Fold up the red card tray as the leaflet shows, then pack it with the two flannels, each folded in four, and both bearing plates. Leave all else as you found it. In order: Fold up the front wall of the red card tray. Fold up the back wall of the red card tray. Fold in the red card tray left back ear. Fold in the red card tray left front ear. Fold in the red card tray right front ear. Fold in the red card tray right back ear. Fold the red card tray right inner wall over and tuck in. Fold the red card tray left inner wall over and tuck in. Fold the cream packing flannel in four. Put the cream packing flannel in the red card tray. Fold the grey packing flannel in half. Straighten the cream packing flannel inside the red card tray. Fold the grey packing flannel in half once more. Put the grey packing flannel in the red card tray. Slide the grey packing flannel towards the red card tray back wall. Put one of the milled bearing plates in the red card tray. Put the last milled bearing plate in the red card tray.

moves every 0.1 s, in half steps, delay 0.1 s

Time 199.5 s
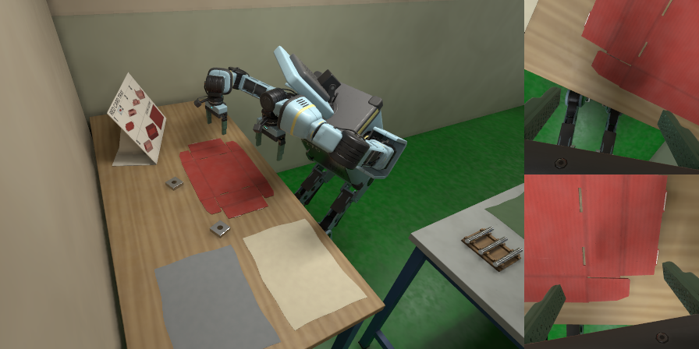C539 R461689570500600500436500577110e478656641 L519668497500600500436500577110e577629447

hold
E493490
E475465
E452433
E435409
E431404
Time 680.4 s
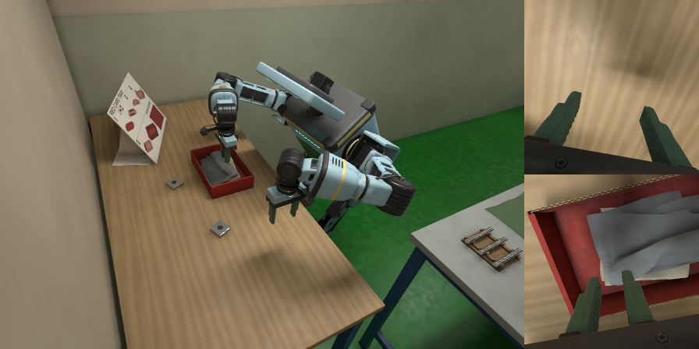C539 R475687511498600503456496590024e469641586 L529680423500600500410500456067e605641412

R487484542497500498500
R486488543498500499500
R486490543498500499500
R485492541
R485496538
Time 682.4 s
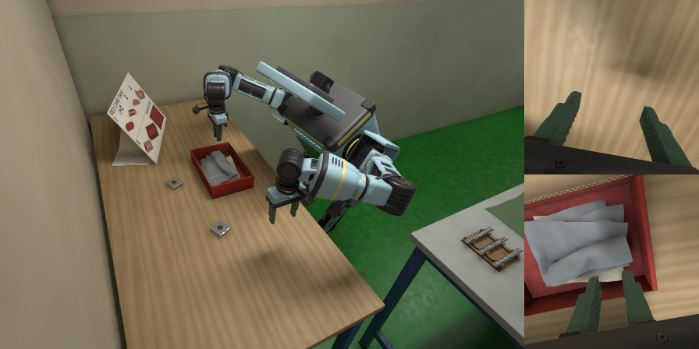C539 R465683539500600501454499589024e469644613 L529680423500600500410500456067e605641412

R498502499500482500500
R498504499500478500500
R497504501500478500500
R497504501500478500503
R497506501498474499500e501500506
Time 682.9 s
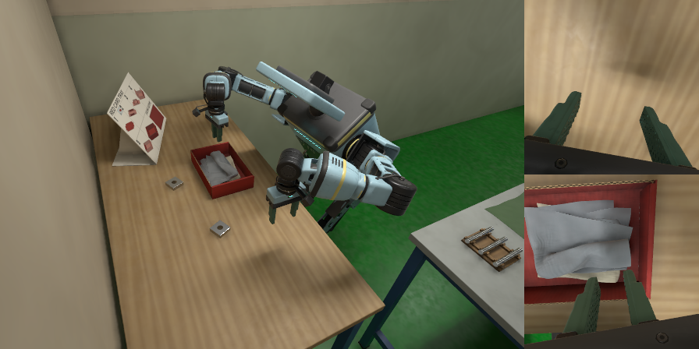C539 R464684539500600500437500578030e469646613 L529680423500600500410500456067e605641412

R497506498498472499500
R497506498500472500500
R497510501502472501504
R497510501500472500500
R498510499500470500500
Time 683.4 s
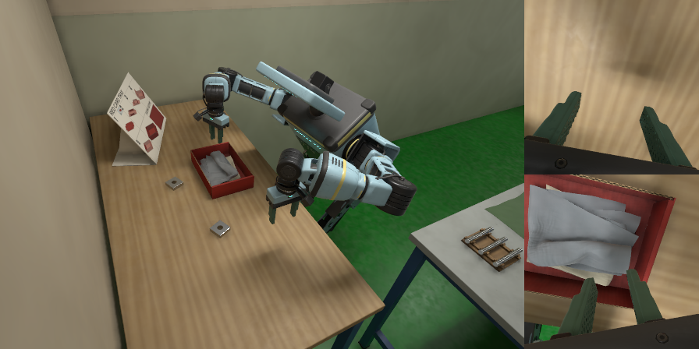C539 R464686539500600500419500558034e469647613 L529680423500600500410500456067e605641412

R498510499500468500500
R498512499500468500504
R496512499500468500500
R496514499500468500500
R497514501500468500500e499506504
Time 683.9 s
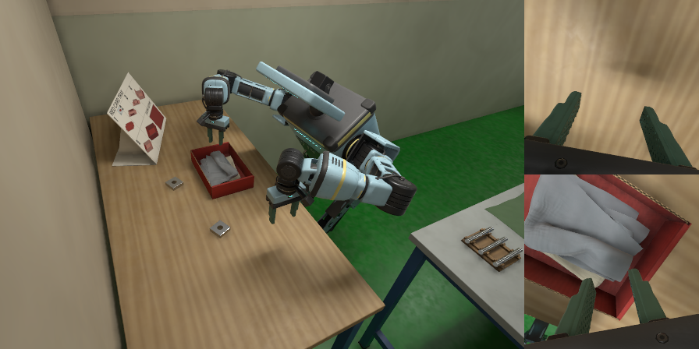C539 R463689539500600500405500531038e468650613 L529680423500600500410500456067e605641412

R497514501500468500503e501500503
R497514501500468500500
R498514499500468500500
R498514499500468500500
R497512498500468500504
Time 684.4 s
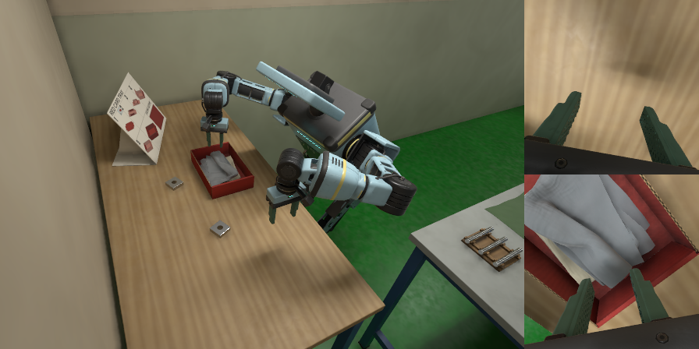C539 R462693539500600500400500500041e468652614 L529680423500600500410500456067e605641412

R496512499500466500500
R497514501500464500500
R497516501500468500500
R498516499500472500500
R500516500500474500500
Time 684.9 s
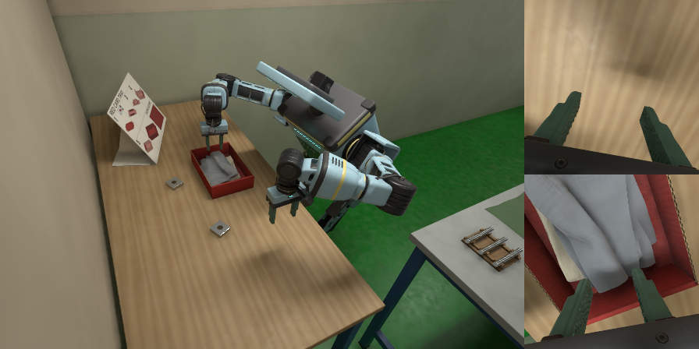C539 R461697539500600500404500472045e467654614 L529680423500600500410500456067e605641412

R500520500500478500503
R498522499500486500500
R500528500500490500500e499508504
R500540500498494499500e500510507
R500546500500496500500
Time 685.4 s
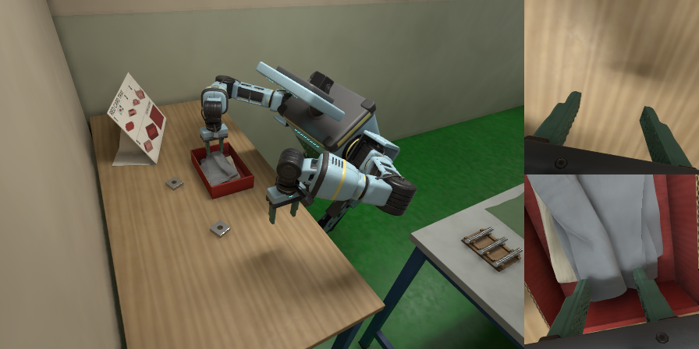C539 R461705539500600500410500457048e467657614 L529680423500600500410500456067e604641412

R500530500
R500510500
hold
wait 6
R500502500
hold
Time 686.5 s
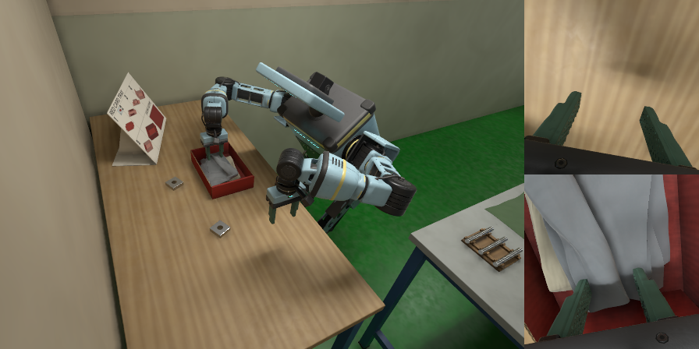C539 R461709539500600500410500456048e467659615 L529680423500600500410500456067e604641412

R500502500
R500502500
R500504500
hold
R500502500500500500497
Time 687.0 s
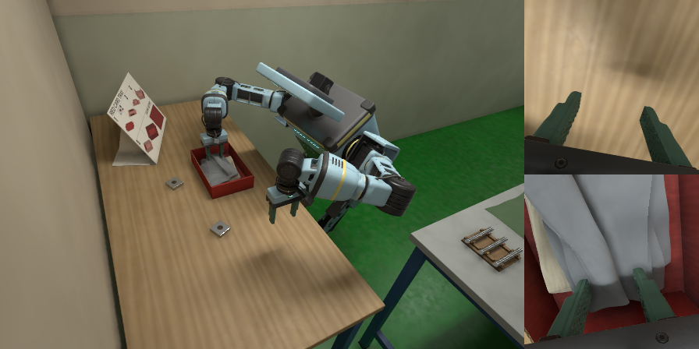C539 R461709539500600500410500456048e467659615 L529680423500600500410500456067e604641412

R500502500500500500508
R500504500500500500506
hold
R500498500500500500506
hold
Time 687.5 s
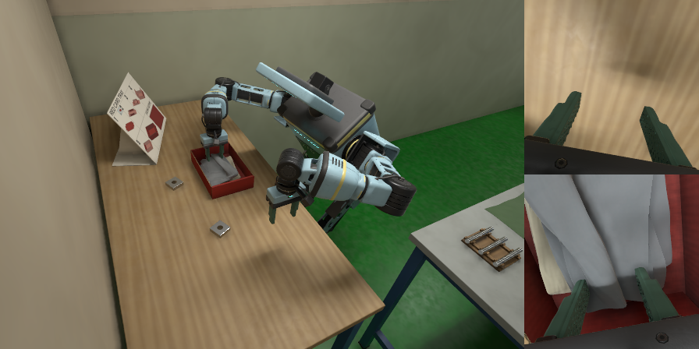C539 R461710539500600500410500456058e467660615 L529680423500600500410500456067e604641412

R500498500500500500505
R500502500
R500502500500500500506
R500502500
R500502500500500500505
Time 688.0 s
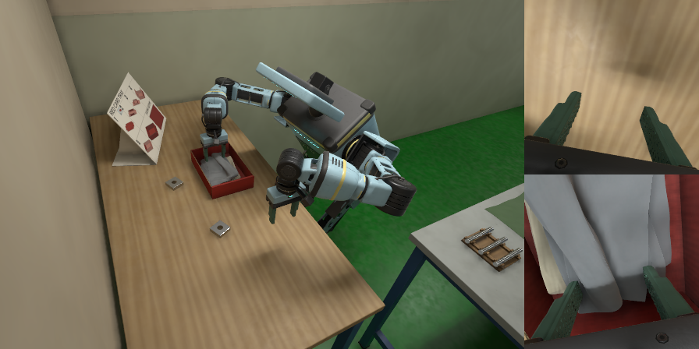C539 R461710539500600500410500456069e467660615 L529680423500600500410500456067e604641412

R500504500
R500504500500500500506
hold
R500502500500500500505
hold
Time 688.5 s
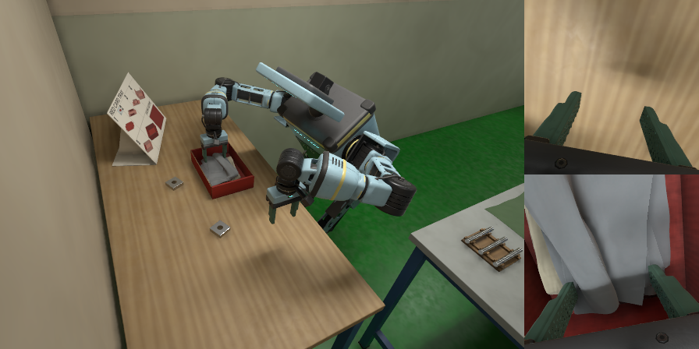C539 R461711539500600500410500456085e467660615 L529680423500600500410500456067e604641412

R500502500500500500505
R500502500
hold
R500502500
R501504498
hold
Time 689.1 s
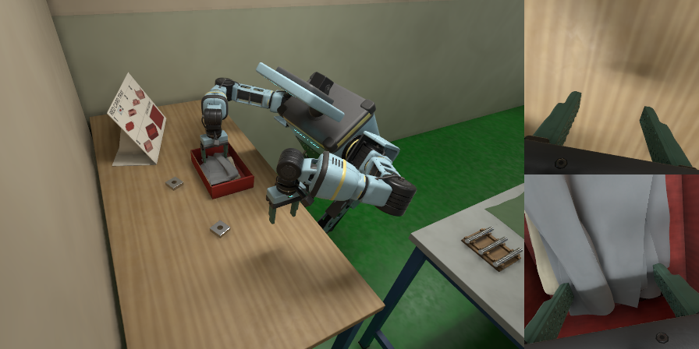C539 R461711539500600500410500456090e467660615 L529680423500600500410500456067e604641412

hold
R500494500
R499486502498500499500
R499482502
R502482501499500502478
